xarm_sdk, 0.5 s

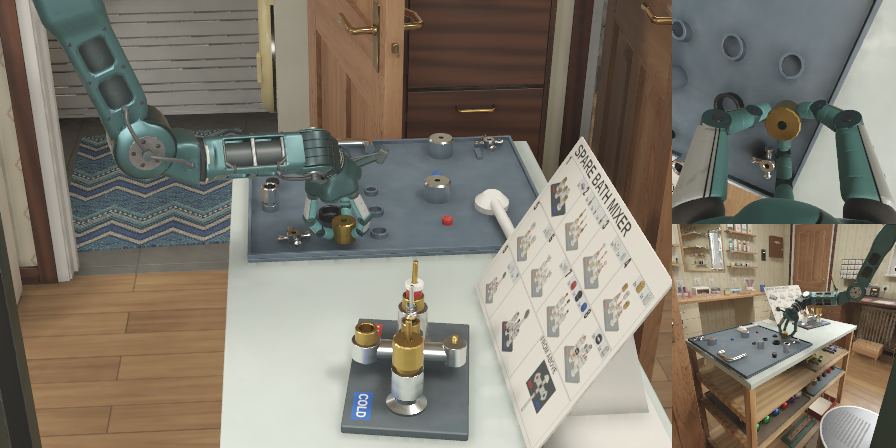R 480 224 39, 18 25 -95, -21 -94 -29, 37, tips 0 -26 152, 23 13 152, -24 14 152. Base. Camera 390 -1432 956, 4 87 -48, 100 -5 -1
arm.set_servo_cartesian([480.1, 223.5, 39.5, -163.1, -6.6, -14.4])
arm.set_gripper_position(212)
arm.move_thumb(0.0, -26.4, 152.0)
arm.move_index(22.6, 13.0, 152.2)
arm.move_middle(-23.9, 13.8, 152.3)
base.move(0.0, 0.0, 0.0)

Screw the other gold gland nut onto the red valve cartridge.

arm.set_servo_cartesian([471.3, 172.5, 72.6, -162.7, -10.0, -26.0])
arm.set_gripper_position(128)
arm.move_thumb(0.0, -17.3, 148.8)
arm.move_index(10.4, 5.5, 146.9)
arm.move_middle(-11.6, 6.2, 147.5)
